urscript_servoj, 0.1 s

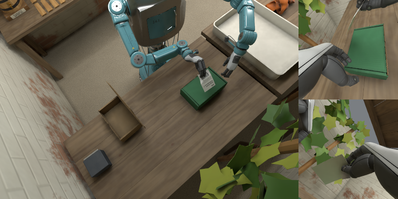R joints 67 8 -91 95 -42 -90 84, 582 32 1016, 90 -10 -43, 44 11 89, 0, tips 20 44 123, 22 53 125, 4 49 124. L joints 82 43 -74 79 89 -64 0, 577 199 935, -23 -9 -97, -80 59 14, 45, tips 15 -17 124, 21 -76 125, 4 -77 125. Torso joints 291. Base. Camera 942 -347 1927, -37 5 -93, 41 90 -11
servoj([1.1751, 0.1337, -1.5918, 1.6664, -0.7286, -1.5699, 1.4666]) # right
rq_move(255) # right
set_thumb([0.020, 0.044, 0.123]) # right
set_index([0.022, 0.053, 0.125]) # right
set_middle([0.004, 0.049, 0.124]) # right
servoj([1.4243, 0.7444, -1.2896, 1.3841, 1.5555, -1.1098, 0.0056]) # left
rq_move(135) # left
set_thumb([0.015, -0.017, 0.124]) # left
set_index([0.021, -0.076, 0.125]) # left
set_middle([0.004, -0.077, 0.125]) # left
set_torso([0.291])
set_base([0.000, 0.000, 0.0000])

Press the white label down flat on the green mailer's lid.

servoj([1.1219, 0.0376, -1.6374, 1.5171, -0.7775, -1.5635, 1.5387]) # right
rq_move(254) # right
set_thumb([0.016, 0.065, 0.113]) # right
set_index([0.019, 0.032, 0.114]) # right
set_middle([0.005, 0.043, 0.120]) # right
servoj([1.4349, 0.7219, -1.2936, 1.3493, 1.5612, -1.1310, -0.0125]) # left
rq_move(136) # left
set_thumb([0.015, -0.016, 0.124]) # left
set_index([0.021, -0.077, 0.125]) # left
